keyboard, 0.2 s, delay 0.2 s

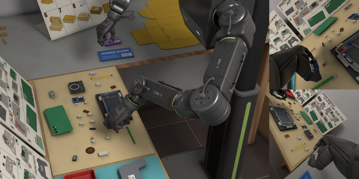R -121 956 1553, 0 100 0, -78 0 -63, 7, tips 15 25 91, 15 54 91, 6 36 62, -8 34 55, -18 33 50. L -64 1046 1128, 1 100 6, 94 -3 35, 19, tips 14 -17 90, 14 -61 92, 5 -36 57, -8 -35 51, -18 -34 46. Base. Camera 1084, 0 61 79, 100 0 0

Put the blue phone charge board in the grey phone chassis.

R> x1 L> a5 f1 w46 i2 x3
